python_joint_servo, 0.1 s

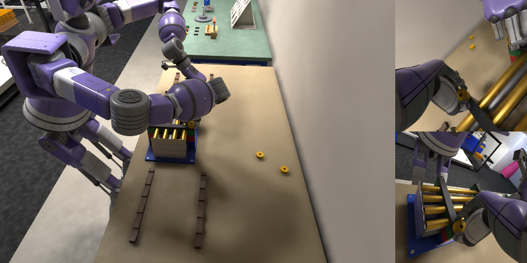R joints 110 33 -97 80 125 -83 -97, 461 -93 141, 0 0 -100, -75 67 0, 20, tips 14 28 124, 25 63 125, 6 64 125, -10 41 57. L joints 124 45 -118 127 43 -58 83, 462 88 140, 0 0 -100, -95 30 0, 21, tips 17 -28 124, 25 -64 125, 6 -64 125, -10 -41 58. Torso joints 447. Base. Camera 545 -822 784, -6 73 -68, 100 8 0
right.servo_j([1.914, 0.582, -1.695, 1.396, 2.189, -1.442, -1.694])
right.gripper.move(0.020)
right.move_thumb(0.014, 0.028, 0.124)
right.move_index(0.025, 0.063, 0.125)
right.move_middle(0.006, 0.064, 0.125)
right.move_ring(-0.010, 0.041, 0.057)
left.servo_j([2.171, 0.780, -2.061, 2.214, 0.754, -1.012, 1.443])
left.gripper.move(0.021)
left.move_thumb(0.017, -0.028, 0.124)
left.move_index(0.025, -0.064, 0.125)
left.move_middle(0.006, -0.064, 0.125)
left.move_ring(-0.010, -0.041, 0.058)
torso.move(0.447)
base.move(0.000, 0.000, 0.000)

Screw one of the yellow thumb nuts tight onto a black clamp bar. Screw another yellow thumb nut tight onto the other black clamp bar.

right.servo_j([1.922, 0.688, -1.715, 1.524, 2.182, -1.233, -1.440])
right.gripper.move(0.006)
right.move_thumb(0.020, 0.060, 0.111)
right.move_index(0.021, 0.046, 0.119)
right.move_middle(0.006, 0.049, 0.118)
right.move_ring(-0.010, 0.042, 0.057)
left.servo_j([2.221, 0.809, -2.123, 2.178, 0.828, -0.817, 1.211])
left.gripper.move(0.006)
left.move_thumb(0.018, -0.058, 0.112)
left.move_index(0.022, -0.048, 0.120)
left.move_middle(0.006, -0.051, 0.119)
left.move_ring(-0.010, -0.041, 0.057)
